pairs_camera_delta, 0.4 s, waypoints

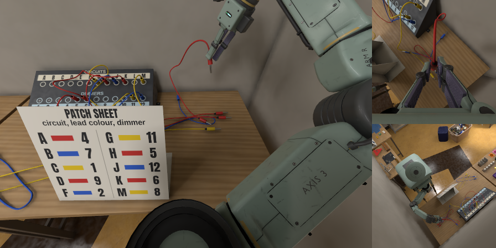R 90 -239 481, -38 48 79, 64 -47 60, 15. Base. Head -2 47. Camera 1312, 0 -68 -73

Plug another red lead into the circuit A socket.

position x=-20 y=-66 z=-56 rotation rx=+15.1 ry=-8.3 rz=+5.5 grip=-15 | base forward=+0 left=+0 turn_left=+0.0
